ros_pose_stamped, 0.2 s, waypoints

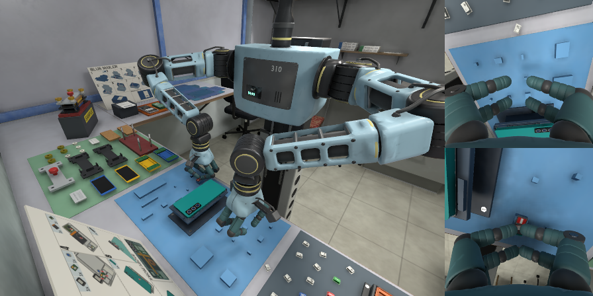R 325 -108 8, 1 0 -100, 33 -94 0, 2, tips 18 -9 109, 19 9 109, -19 7 108, -19 -7 108. L 435 167 66, -1 0 -100, 99 -17 -1, 19, tips 19 18 110, 19 -18 109, -19 -18 109, -19 18 109. Base. Camera 725 354 506, -64 -57 -52, -67 74 0
right_pose: {position: {x: 0.3255, y: -0.1076, z: 0.0085}, orientation: {x: -0.986, y: -0.167, z: -0.003, w: 0.001}}
right_gripper: {position: 0.0022}
right_thumb: {thumb_x: 0.0184, thumb_y: -0.0092, thumb_z: 0.1090}
right_index: {index_x: 0.0186, index_y: 0.0092, index_z: 0.1091}
right_middle: {middle_x: -0.0186, middle_y: 0.0071, middle_z: 0.1083}
right_ring: {ring_x: -0.0186, ring_y: -0.0067, ring_z: 0.1083}
left_pose: {position: {x: 0.4353, y: 0.1667, z: 0.0663}, orientation: {x: -0.765, y: -0.644, z: 0.004, w: 0.004}}
left_gripper: {position: 0.0189}
left_thumb: {thumb_x: 0.0186, thumb_y: 0.0175, thumb_z: 0.1095}
left_index: {index_x: 0.0186, index_y: -0.0176, index_z: 0.1094}
left_middle: {middle_x: -0.0186, middle_y: -0.0176, middle_z: 0.1094}
left_ring: {ring_x: -0.0186, ring_y: 0.0176, ring_z: 0.1094}
base: {forward: 0.0000, left: 0.0000, turn_left: 0.000}

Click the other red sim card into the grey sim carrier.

right_pose: {position: {x: 0.3244, y: -0.1074, z: 0.0103}, orientation: {x: -0.986, y: -0.167, z: -0.003, w: 0.001}}
right_gripper: {position: 0.0000}
right_thumb: {thumb_x: 0.0183, thumb_y: -0.0068, thumb_z: 0.1076}
right_index: {index_x: 0.0186, index_y: 0.0061, index_z: 0.1071}
right_middle: {middle_x: -0.0186, middle_y: 0.0062, middle_z: 0.1075}
right_ring: {ring_x: -0.0186, ring_y: -0.0058, ring_z: 0.1075}
left_pose: {position: {x: 0.4351, y: 0.1669, z: 0.0663}, orientation: {x: -0.765, y: -0.644, z: 0.004, w: 0.003}}
left_gripper: {position: 0.0190}
left_thumb: {thumb_x: 0.0186, thumb_y: 0.0176, thumb_z: 0.1095}
left_index: {index_x: 0.0186, index_y: -0.0177, index_z: 0.1093}
left_middle: {middle_x: -0.0186, middle_y: -0.0177, middle_z: 0.1093}
left_ring: {ring_x: -0.0186, ring_y: 0.0176, ring_z: 0.1093}
base: {forward: 0.0000, left: -0.0002, turn_left: 0.000}
